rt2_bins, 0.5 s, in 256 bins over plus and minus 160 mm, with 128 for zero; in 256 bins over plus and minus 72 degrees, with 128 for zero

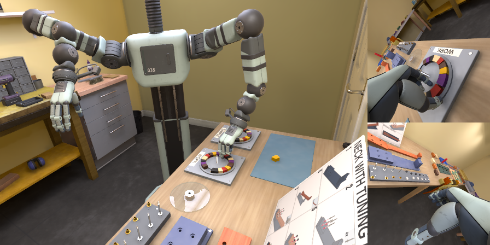R 519 -233 272, 0 0 -100, 100 0 0, 81, tips 13 -10 103, 18 89 104, 3 90 105, -11 90 102. L 403 243 27, 0 -3 -100, -66 75 -2, 16, tips 13 -19 104, 13 -60 105, 6 -36 62, -8 -34 55. Base. Camera 1124 117 526, -90 -3 -43, 1 100 -9

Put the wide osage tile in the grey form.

0 128 128 128 128 128 128 0 128 128 128 128 128 128 128 128 128 128 128 128 137 188 146 129 128 184 204 128 128 128 128 128 128 128 128 128 128 128 128 128 128 128
